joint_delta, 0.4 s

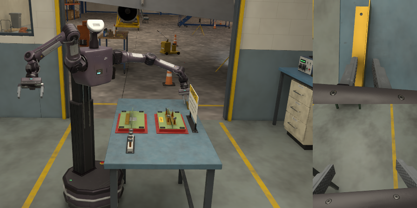R joints 148 20 79 123 70 -13 -27, 227 -671 316, 59 -54 -60, -67 -74 1, 110. L joints 81 63 -110 40 -50 34 -158, 539 609 26, 33 -19 -92, -81 -56 -17, 26. Torso joints 774. Base. Camera 1780 -1650 853, -54 78 -31, 82 58 3

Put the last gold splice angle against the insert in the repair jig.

L500500500500500500500475 B500500500
